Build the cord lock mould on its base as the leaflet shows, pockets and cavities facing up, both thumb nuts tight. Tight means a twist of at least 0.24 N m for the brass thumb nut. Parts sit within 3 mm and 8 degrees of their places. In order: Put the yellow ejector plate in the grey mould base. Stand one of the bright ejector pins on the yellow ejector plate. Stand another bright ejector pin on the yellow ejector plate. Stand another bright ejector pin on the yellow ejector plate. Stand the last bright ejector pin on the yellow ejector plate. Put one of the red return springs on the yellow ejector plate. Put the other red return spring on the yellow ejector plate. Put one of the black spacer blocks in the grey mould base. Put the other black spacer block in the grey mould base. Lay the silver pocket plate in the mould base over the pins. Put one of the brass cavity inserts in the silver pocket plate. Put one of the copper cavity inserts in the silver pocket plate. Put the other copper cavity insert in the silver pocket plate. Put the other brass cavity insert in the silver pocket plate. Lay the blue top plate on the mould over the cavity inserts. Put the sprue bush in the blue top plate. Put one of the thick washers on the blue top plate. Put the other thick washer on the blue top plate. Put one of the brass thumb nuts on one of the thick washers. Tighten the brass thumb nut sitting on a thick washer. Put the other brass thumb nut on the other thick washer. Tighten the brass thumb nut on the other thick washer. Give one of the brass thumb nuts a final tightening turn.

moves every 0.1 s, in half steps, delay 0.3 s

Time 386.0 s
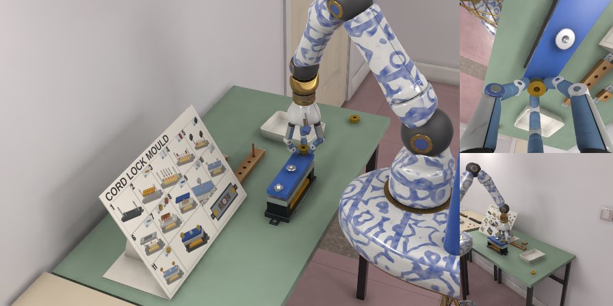C536 R535780637501600500426500568024t500480647i518511646m483506646e551654588

R490500500502618501500
R489500501500618503500e464518472
R490498503500616503500i489487493m520496491
R490500503502614501500
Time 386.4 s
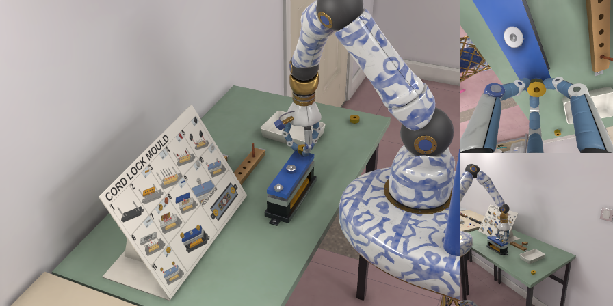C536 R535780636501600500493500600024t500480647i518512646m482506646e546656584

R492500504500614500500
R491498505500618500500i488485492
R492500507502618501500e464532471
R493500505502618501500e464534471
